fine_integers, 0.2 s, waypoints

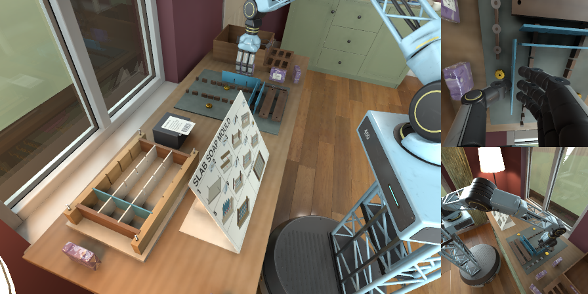R 527 -678 103, 3 9 -100, 20 98 9, 9, tips 0 -18 176, 30 16 178, 0 15 178, -30 15 178. Base. Camera 549 500 726, 4 -70 -72, -99 -12 6
52749,-67757,10276,3195,31042,1398,948,0,-1772,17591,3034,1563,17753,0,1506,17770,-3034,1531,17822,0,0,0

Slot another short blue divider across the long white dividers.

52660,-67675,9260,3208,31108,1444,894,0,-1741,17588,3034,1592,17750,0,1574,17768,-3034,1542,17818,-3,0,-3
